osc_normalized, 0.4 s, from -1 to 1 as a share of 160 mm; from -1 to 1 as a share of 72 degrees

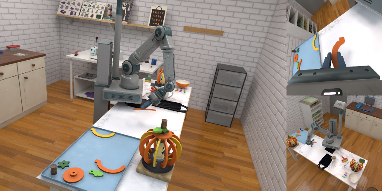R 183 -316 131, -69 -12 -72, 36 80 -48, 19. Base. Camera 138 -1582 738, 3 92 -38, 99 2 11

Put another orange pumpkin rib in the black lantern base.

[0.334, 0.501, 0.052, -0.128, -0.063, -0.003, 1.00, 0.000, 0.000, 0.000]
